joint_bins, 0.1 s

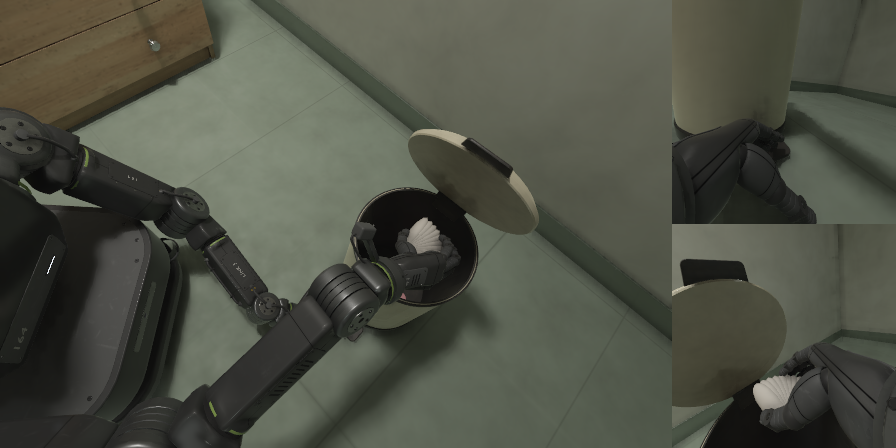R joints 82 1 -60 51 -134 41 -102, 740 104 438, 27 77 -57, 96 -23 14, 51, tips 14 9 105, 17 67 106, 3 78 105, -11 81 102, -23 76 91. L joints 34 8 -64 62 -36 -37 142, 619 -22 33, 50 -60 -62, -83 -55 -14, 81, tips 12 11 103, 18 -88 105, 3 -90 105, -10 -91 102, -24 -88 85. Torso joints 11. Camera 558 -106 925, 7 42 -90, 100 2 8

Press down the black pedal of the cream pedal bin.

128 128 128 129 128 128 128 165 128 127 128 128 129 128 128 130 128 128 129 128 128 129 128 128 128 128 128 128 128 128 255 128 128 128 128 128 128 128 128 128 128 128 128 128 128 128 128
